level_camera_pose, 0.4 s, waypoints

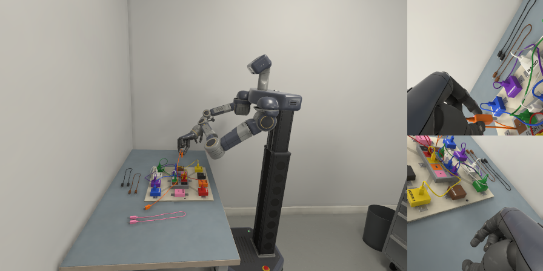R -13 521 1665, 9 99 -11, -75 0 -66, 11, tips 15 28 124, 15 65 126, 6 44 74, -10 41 66, -22 39 59. L -111 483 1285, -8 84 -53, 98 18 13, 0, tips 13 -34 124, 16 -54 125, 6 -45 63, -10 -43 56, -22 -41 51. Base. Camera 1485, 1 27 96, 100 -5 0
R497630666509599489425500434011t500500500i500500500m500500500r500500500l500500500 L472621571492584447598518513000t500500500i500500500m500500500r500500500l500500500 B500500500

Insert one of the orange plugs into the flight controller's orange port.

Rm500500499l501501499 L476643581491583445597520513000t505480493i504520491r500501500l501501500
